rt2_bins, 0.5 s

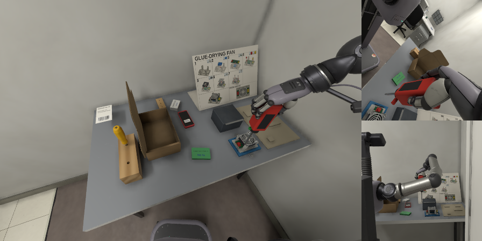R 406 -232 297, 13 2 -99, -7 100 1, 36, tips 13 11 104, 17 60 106, 3 60 105, -10 60 102. Base. Head 2 50. Camera 128 0 587, 65 3 -76, 4 -100 0

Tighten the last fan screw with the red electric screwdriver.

0 163 72 98 128 128 120 188 128 128 128 128 128 128 128 128 128 128 128 128 128 128 128 128 128
